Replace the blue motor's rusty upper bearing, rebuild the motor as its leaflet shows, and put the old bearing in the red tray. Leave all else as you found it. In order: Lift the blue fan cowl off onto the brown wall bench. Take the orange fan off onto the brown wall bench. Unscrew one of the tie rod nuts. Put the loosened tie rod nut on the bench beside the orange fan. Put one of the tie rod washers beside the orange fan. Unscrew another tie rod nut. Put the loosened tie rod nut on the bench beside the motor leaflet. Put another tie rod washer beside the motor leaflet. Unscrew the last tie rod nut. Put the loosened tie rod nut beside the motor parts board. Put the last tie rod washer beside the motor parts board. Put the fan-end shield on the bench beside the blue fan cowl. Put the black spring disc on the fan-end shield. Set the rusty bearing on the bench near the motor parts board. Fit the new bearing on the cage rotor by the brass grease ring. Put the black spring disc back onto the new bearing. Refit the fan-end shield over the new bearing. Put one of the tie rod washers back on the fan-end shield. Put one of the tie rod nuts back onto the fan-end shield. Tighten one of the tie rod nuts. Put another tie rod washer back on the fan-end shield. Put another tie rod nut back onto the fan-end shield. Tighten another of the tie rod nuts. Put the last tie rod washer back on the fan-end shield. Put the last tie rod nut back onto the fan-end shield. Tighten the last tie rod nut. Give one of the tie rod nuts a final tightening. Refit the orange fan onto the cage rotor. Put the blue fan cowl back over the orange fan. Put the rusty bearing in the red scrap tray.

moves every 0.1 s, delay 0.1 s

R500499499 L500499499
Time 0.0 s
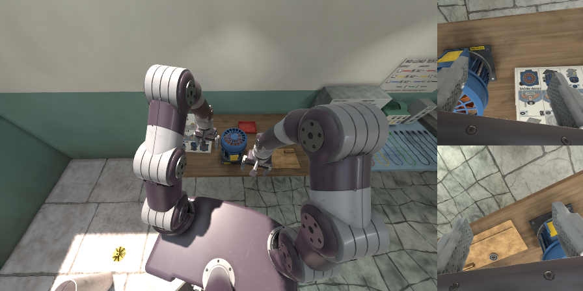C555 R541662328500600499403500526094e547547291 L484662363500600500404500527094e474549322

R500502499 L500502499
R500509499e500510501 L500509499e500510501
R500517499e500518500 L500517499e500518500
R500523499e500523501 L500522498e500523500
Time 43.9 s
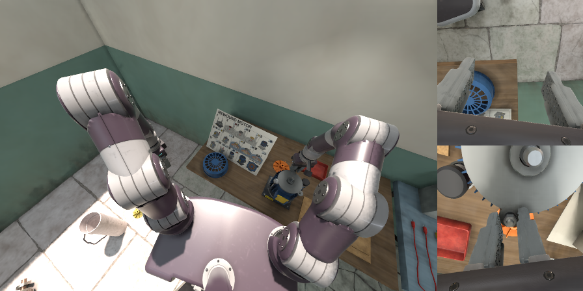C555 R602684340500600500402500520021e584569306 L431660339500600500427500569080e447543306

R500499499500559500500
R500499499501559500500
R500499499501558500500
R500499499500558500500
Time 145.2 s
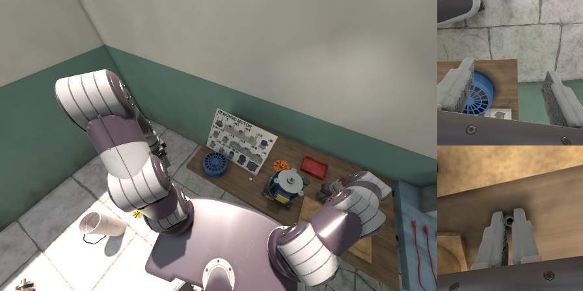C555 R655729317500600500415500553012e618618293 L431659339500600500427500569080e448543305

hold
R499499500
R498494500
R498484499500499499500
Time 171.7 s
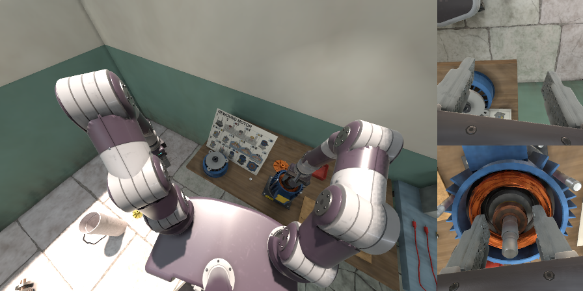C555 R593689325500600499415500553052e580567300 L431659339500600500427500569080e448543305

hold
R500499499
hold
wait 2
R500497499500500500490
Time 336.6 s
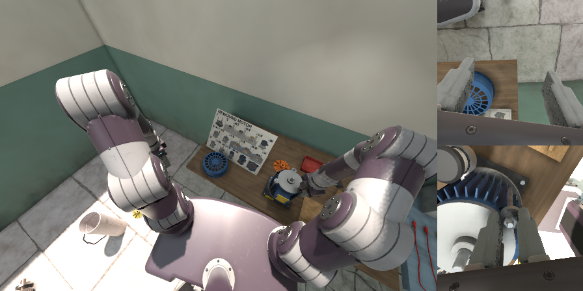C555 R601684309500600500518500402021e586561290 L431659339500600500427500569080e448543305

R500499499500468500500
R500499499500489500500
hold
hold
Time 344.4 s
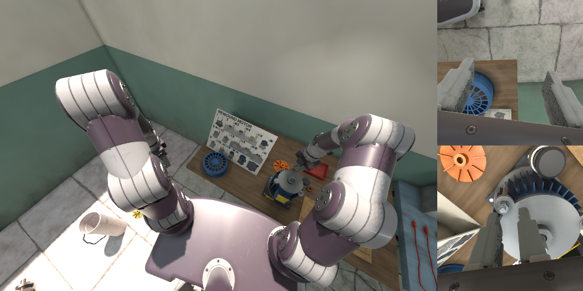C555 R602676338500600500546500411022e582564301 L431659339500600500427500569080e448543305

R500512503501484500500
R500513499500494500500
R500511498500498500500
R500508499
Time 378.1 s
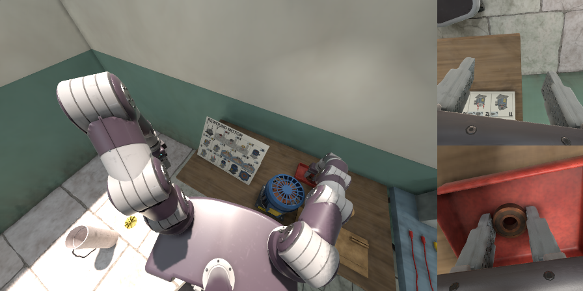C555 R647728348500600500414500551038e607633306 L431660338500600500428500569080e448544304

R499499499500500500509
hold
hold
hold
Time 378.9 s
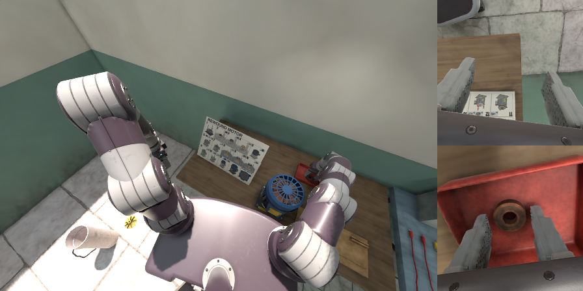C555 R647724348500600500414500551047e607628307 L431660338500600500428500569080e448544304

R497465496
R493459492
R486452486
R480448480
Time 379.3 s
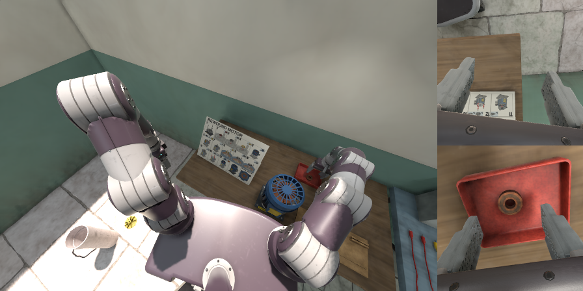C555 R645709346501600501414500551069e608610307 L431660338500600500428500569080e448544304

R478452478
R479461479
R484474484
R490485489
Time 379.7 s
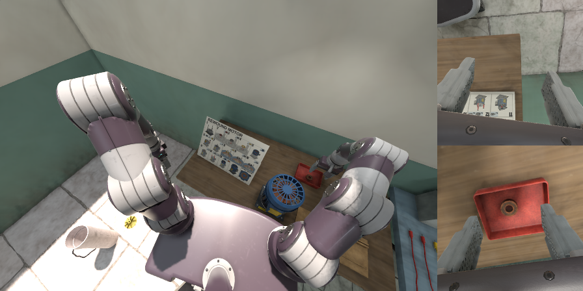C555 R637690338501600501414501551069e603585303 L431660338500600500428500569080e449544304

R495493494
hold
hold
hold
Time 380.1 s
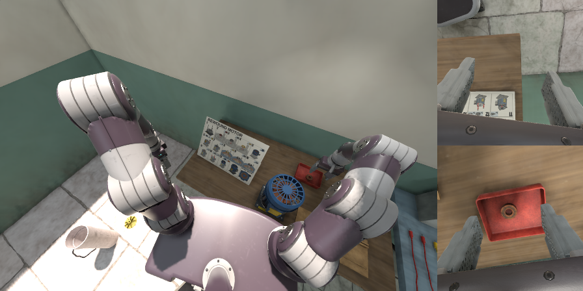C555 R635688335500600500414500551069e601581301 L431660338500600500428500569080e448544304

R499499499
hold
hold
hold
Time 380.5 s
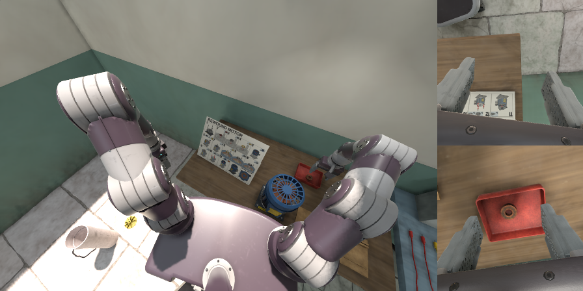C555 R635688336500600500414500551069e601581301 L431660338500600500428500569080e448544304

hold
hold
hold
hold
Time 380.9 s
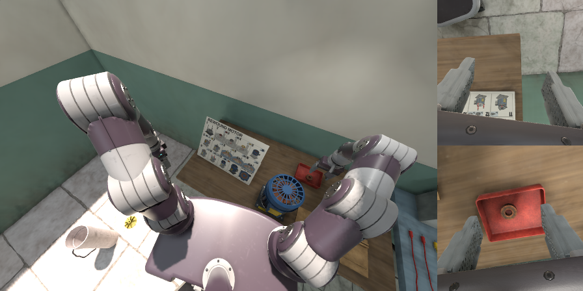C555 R635688336500600500414500551069e601581301 L431660338500600500428500569080e448544304

done
